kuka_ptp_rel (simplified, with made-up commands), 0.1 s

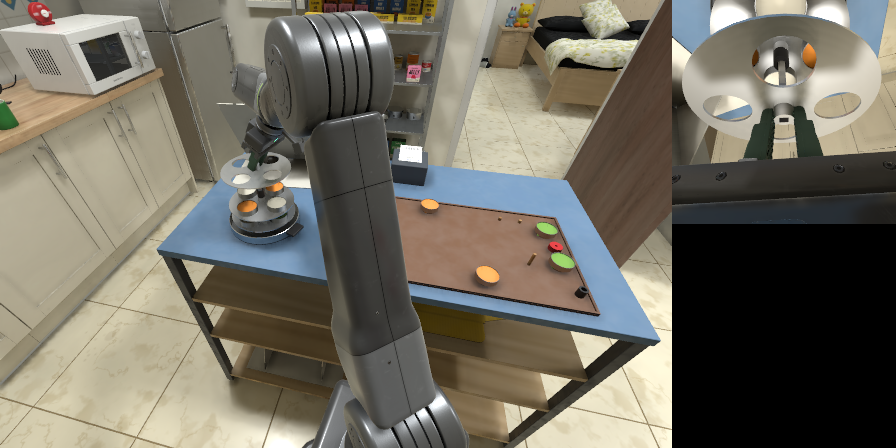R joints -48 36 63 21 58 135, 491 484 202, 5 49 -87, -100 9 0, 19. Torso joints 406. Base. Camera -91 34 616, 70 28 -66, 37 -93 0

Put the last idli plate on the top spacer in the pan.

PTP_REL {A1 -0.03, A2 0.05, A3 -0.05, A4 -0.02, A5 -0.01, A6 0.03}
GRIP(0.0)
